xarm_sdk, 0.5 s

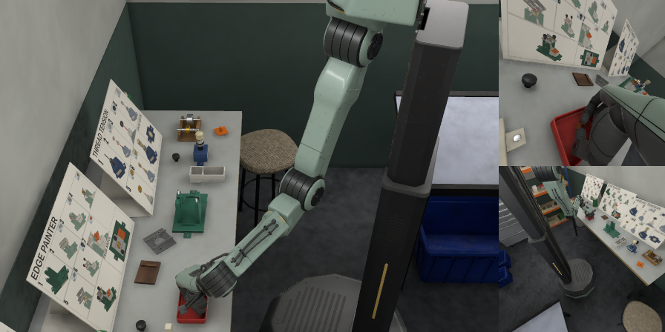R 361 432 12, 0 0 -100, 81 -58 0, 4, tips 23 39 129, 25 70 131, 8 53 80, -13 50 71. Base. Camera -103 1222 1313, 26 -70 -66, -94 -34 -1
arm.set_servo_cartesian([360.9, 431.6, 11.7, -179.9, 0.2, 54.6])
arm.set_gripper_position(28)
arm.move_thumb(22.5, 38.6, 128.9)
arm.move_index(24.9, 69.9, 131.1)
arm.move_middle(8.3, 53.2, 79.9)
arm.move_ring(-13.5, 50.1, 71.0)
base.move(0.0, 0.0, 0.0)

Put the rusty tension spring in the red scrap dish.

arm.set_servo_cartesian([361.3, 431.7, 11.5, -179.8, 0.1, 54.6])
arm.set_gripper_position(37)
arm.move_thumb(22.5, 37.6, 128.9)
arm.move_index(24.8, 70.9, 131.1)
arm.move_middle(8.3, 52.7, 80.6)
arm.move_ring(-13.5, 50.1, 70.9)
